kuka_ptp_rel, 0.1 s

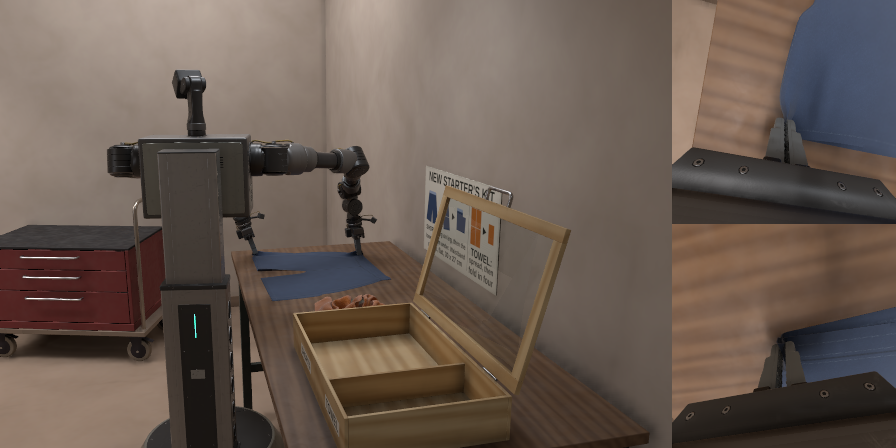R joints 85 56 -124 70 -53 2 7, 502 -599 23, 4 -14 -99, -98 -18 -1, 7. L joints 80 -15 -120 57 -43 7 89, 536 -144 27, 6 -31 -95, -98 -18 0, 3. Torso joints 794. Base. Camera -2068 -355 717, 97 -6 -22, -6 -100 -1

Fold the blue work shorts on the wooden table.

R: PTP_REL {A1 0.71, A2 1.07, A3 0.23, A4 1.47, A5 -0.08, A6 -0.72, A7 0.08}
R: GRIP(7.4)
L: PTP_REL {A1 0.78, A2 0.93, A3 1.00, A4 2.14, A5 -0.16, A6 -0.76, A7 0.58}
L: GRIP(2.3)
